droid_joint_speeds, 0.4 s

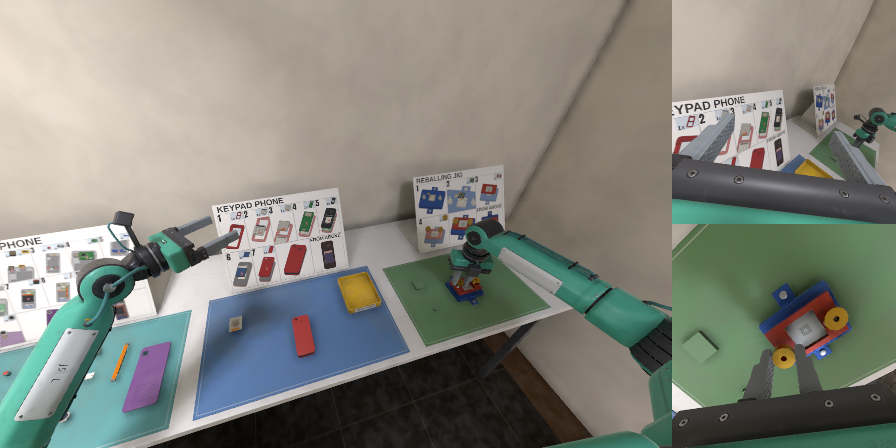R joints 40 59 -47 86 66 -86 -144, 581 -486 881, 0 -1 -100, -30 -96 1, 24. L joints 17 38 -9 121 -105 41 -13, 603 195 1167, 68 -73 -7, -72 -68 14, 110. Torso joints 723. Base. Camera 140 -13 1525, 77 -11 -63, -14 -99 0

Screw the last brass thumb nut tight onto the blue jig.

[0.00, -0.02, -0.01, -0.04, 0.00, 0.00, -0.02, 0.81, 0.00, 0.00, 0.00, 0.00, 0.00, 0.00, 0.00, 0.00, 0.000, 0.000, 0.000, 0.000]
